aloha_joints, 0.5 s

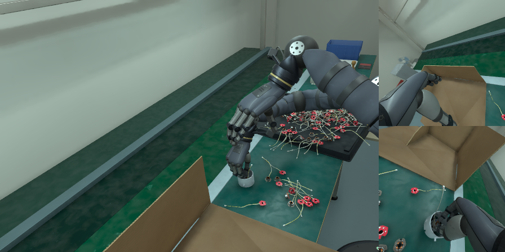R joints 50 56 -48 95 75 -71 -2, 550 -290 42, -18 -1 -98, 83 53 -16, 0, tips 15 36 124, 16 58 126, 6 44 74, -10 40 65, -21 39 59. L joints 109 0 -71 61 65 -97 56, 616 -53 378, 0 0 -100, -100 0 0, 96, tips 15 12 123, 21 -106 124, 4 -106 125, -13 -107 122, -28 -104 102. Torso joints 573. Camera 870 547 765, -13 -87 -48, -97 20 -9
[1.900, 0.004, -1.236, 1.061, 1.130, -1.692, 0.977, 1.00, 0.015, 0.012, 0.123, 0.021, -0.106, 0.124, 0.004, -0.106, 0.125, -0.013, -0.107, 0.122, -0.028, -0.104, 0.102, 0.876, 0.982, -0.836, 1.662, 1.318, -1.238, -0.029, 0.00, 0.015, 0.036, 0.124, 0.016, 0.058, 0.126, 0.006, 0.044, 0.074, -0.010, 0.040, 0.065, -0.021, 0.039, 0.059, 0.573]

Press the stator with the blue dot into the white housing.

[1.900, -0.004, -1.238, 1.042, 1.129, -1.686, 0.967, 1.00, 0.015, 0.012, 0.123, 0.021, -0.106, 0.124, 0.004, -0.106, 0.125, -0.013, -0.107, 0.122, -0.028, -0.104, 0.102, 0.852, 0.977, -0.843, 1.647, 1.309, -1.212, -0.041, 0.00, 0.015, 0.037, 0.124, 0.016, 0.057, 0.126, 0.006, 0.044, 0.074, -0.010, 0.040, 0.066, -0.021, 0.039, 0.059, 0.572]
